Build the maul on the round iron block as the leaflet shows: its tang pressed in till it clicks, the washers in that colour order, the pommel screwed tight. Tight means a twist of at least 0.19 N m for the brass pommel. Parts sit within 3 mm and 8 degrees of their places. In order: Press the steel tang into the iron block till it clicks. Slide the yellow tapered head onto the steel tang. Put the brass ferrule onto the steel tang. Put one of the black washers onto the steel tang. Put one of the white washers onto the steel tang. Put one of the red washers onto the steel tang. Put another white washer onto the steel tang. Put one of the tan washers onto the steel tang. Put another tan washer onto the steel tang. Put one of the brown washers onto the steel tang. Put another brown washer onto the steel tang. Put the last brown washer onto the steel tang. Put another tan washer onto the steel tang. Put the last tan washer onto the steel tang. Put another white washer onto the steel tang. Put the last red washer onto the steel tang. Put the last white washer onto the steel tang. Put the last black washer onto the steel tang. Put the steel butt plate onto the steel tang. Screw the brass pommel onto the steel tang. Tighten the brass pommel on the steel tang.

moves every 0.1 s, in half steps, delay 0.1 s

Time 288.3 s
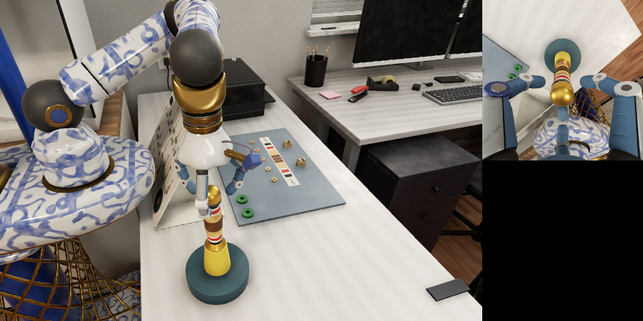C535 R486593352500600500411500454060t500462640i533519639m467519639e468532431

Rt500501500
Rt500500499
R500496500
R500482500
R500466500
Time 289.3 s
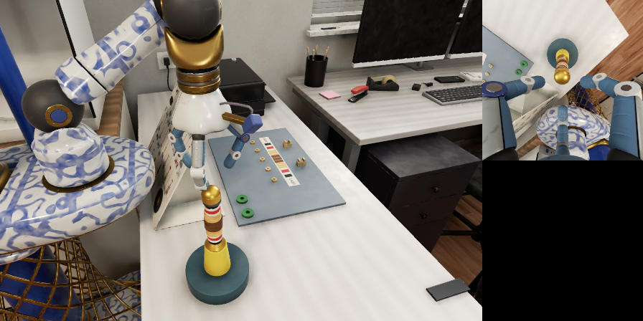C535 R486574352500600499411500454060t500462639i533519639m467519639e464524429

R500460500
R500480500
R500492500
hold
hold
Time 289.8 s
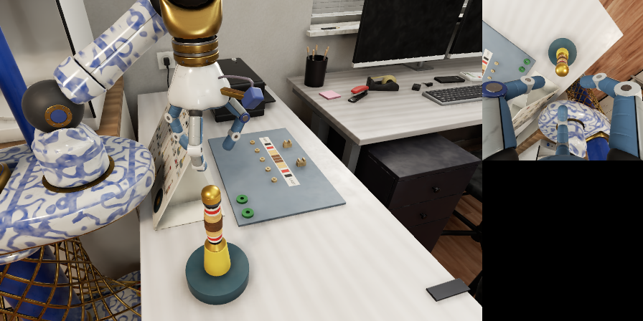C535 R486568352500600500411500454060t500462639i533519639m467519639e463522428

hold
hold
hold
hold
hold
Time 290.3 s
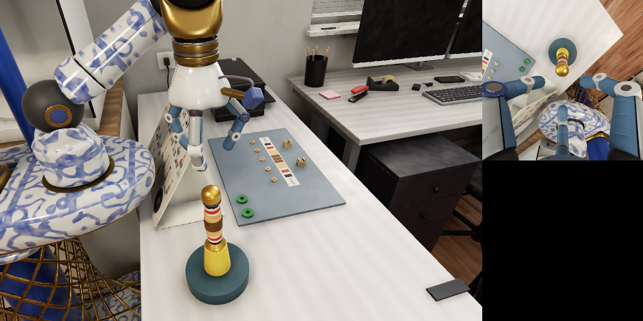C535 R486569352500600500411500454060t500462639i533519639m467519639e463522428

hold
hold
hold
hold
hold
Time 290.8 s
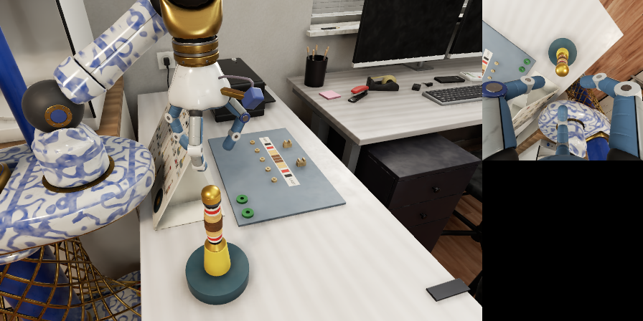C535 R486569352500600500411500454060t500462639i533519639m467519639e463522428

done
